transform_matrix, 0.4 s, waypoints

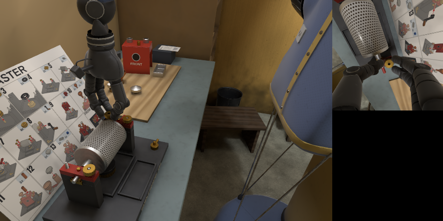R 655 185 948, 2 -2 -100, 88 -47 2, 19, tips 0 -21 176, 15 20 178, -15 22 178. Camera 420 673 1293, 13 -83 -55, -98 -18 3
matrix: 0.473 0.881 0.018 0.655 0.881 -0.473 -0.016 0.185 -0.006 0.023 -1.000 0.948; gripper: 0.019; thumb: 0.000 -0.021 0.176; index: 0.015 0.020 0.178; middle: -0.015 0.022 0.178

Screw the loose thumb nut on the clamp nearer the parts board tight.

matrix: 0.425 0.905 0.009 0.656 0.905 -0.425 -0.003 0.184 0.001 0.009 -1.000 0.950; gripper: 0.020; thumb: 0.000 -0.022 0.176; index: 0.015 0.021 0.178; middle: -0.015 0.020 0.178
